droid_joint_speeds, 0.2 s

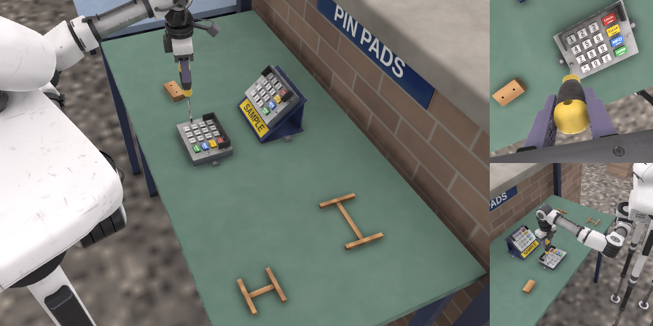R joints -82 106 75 96 -108 -102 16, 665 260 201, 1 -1 -100, -55 -83 0, 31. Torso joints 630. Base. Camera 99 -559 913, 47 49 -73, 73 -69 1

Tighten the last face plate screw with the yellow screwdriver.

[0.01, -0.01, -0.01, 0.01, 0.02, -0.01, 2.21, 0.81, -0.003, 0.000, 0.000, 0.00]
